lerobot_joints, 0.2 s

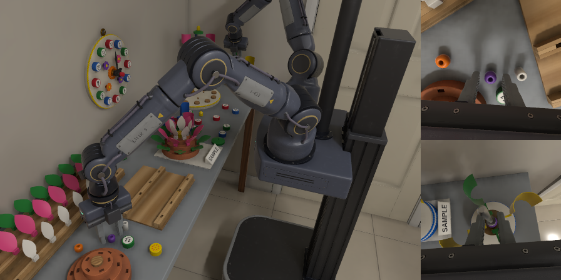R joints 17 26 -19 96 -58 43 98, 407 -575 156, -2 -55 -84, -100 3 0, 20. L joints 35 46 -13 71 -6 50 -72, 445 567 24, 0 0 -100, -53 -85 0, 36. Torso joints 526. Base. Camera 52 1056 680, 24 -81 -53, -95 -31 4
{"right_j1.pos": 16.9, "right_j2.pos": 25.6, "right_j3.pos": -19.3, "right_j4.pos": 96.1, "right_j5.pos": -57.5, "right_j6.pos": 43.3, "right_j7.pos": 98.1, "right_grip.pos": 18, "left_j1.pos": 35.3, "left_j2.pos": 46.2, "left_j3.pos": -13.2, "left_j4.pos": 70.7, "left_j5.pos": -6.3, "left_j6.pos": 49.9, "left_j7.pos": -72.1, "left_grip.pos": 33, "t1.pos": 526.0, "forward.pos": 0.0, "left.pos": 0.0, "turn_left.pos": 0.0}

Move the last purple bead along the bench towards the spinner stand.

{"right_j1.pos": 16.9, "right_j2.pos": 25.6, "right_j3.pos": -19.4, "right_j4.pos": 96.2, "right_j5.pos": -57.5, "right_j6.pos": 43.3, "right_j7.pos": 98.1, "right_grip.pos": 18, "left_j1.pos": 35.6, "left_j2.pos": 47.0, "left_j3.pos": -13.1, "left_j4.pos": 70.7, "left_j5.pos": -6.2, "left_j6.pos": 49.0, "left_j7.pos": -72.1, "left_grip.pos": 33, "t1.pos": 526.1, "forward.pos": -0.1, "left.pos": 0.1, "turn_left.pos": 0.0}
